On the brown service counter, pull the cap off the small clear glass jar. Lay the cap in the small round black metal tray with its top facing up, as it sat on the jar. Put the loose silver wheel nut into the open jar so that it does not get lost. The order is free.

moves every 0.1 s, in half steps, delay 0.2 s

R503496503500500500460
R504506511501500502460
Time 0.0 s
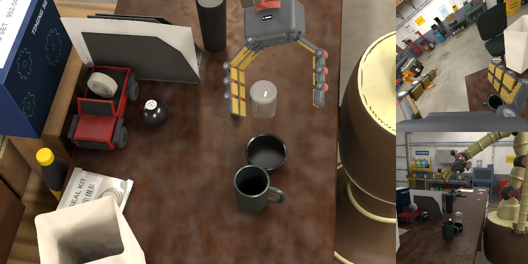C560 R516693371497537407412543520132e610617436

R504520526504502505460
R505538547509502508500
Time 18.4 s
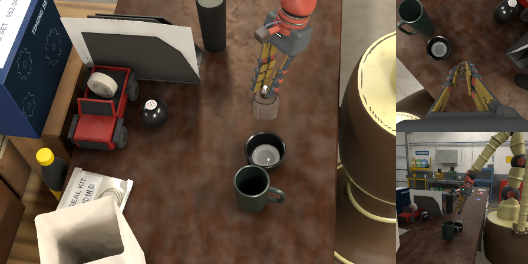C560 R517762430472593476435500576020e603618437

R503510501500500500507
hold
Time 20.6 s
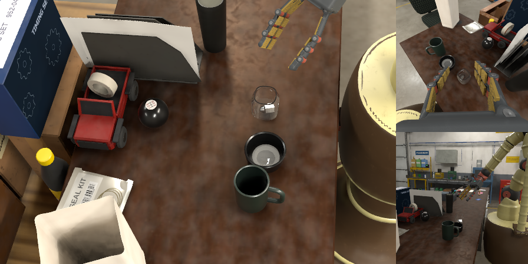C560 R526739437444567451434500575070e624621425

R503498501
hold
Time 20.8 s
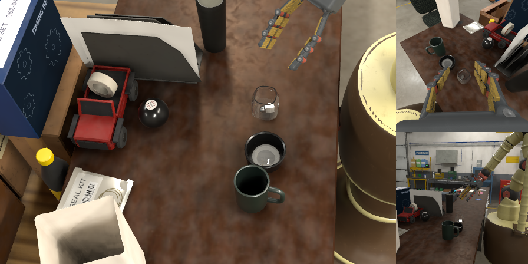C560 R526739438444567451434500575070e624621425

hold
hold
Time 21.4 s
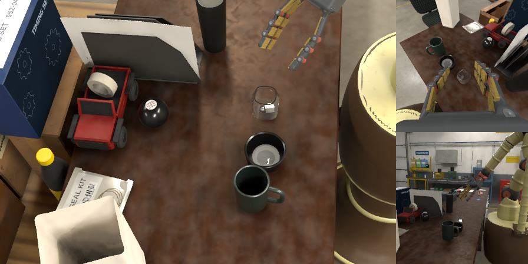C560 R526739437444567451434500575070e624621425

done
